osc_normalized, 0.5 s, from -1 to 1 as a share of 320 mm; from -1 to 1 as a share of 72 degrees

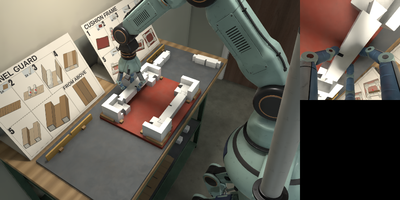R 502 5 78, -1 -1 -100, 100 2 -1, 43, tips 0 -34 147, 24 14 146, -23 14 146. Base. Camera -5 645 782, 39 -60 -70, -85 -53 -1

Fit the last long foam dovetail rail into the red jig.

[0.001, 0.001, -0.041, 0.000, 0.000, 0.000, 0.61, 0.000, 0.000, 0.000, 0.000, 0.000, 0.000, 0.000, 0.000, 0.000, 0.000, 0.000, 0.000]
